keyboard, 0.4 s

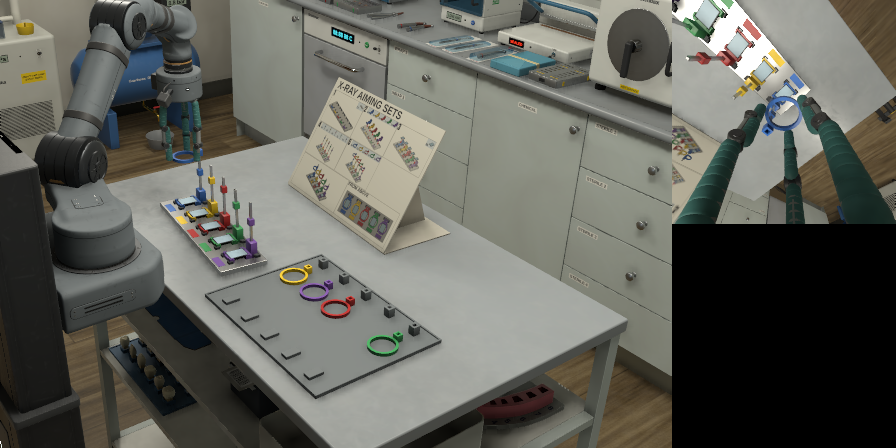R -336 800 1859, 1 100 0, -87 1 -49, 57. Base. Camera 951, 1 47 88, 100 -2 0

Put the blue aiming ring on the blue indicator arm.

> f10 x6
